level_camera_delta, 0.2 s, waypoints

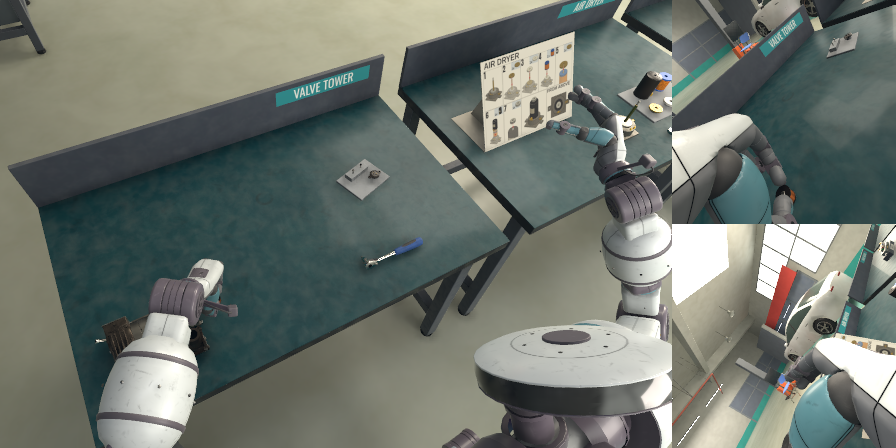R 570 688 841, -78 -10 62, 63 -4 78, 119, tips 21 -14 152, 30 130 154, 6 130 155. L -237 1021 507, -1 100 2, 0 2 -100, 6, tips 24 -38 133, 27 -73 136, 8 -56 78. Base. Camera 1134, 4 81 58, 100 -5 0

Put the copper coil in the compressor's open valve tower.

R500500500500500500500 L465500456499512499494t501492497i501507497m500500500 B500500500
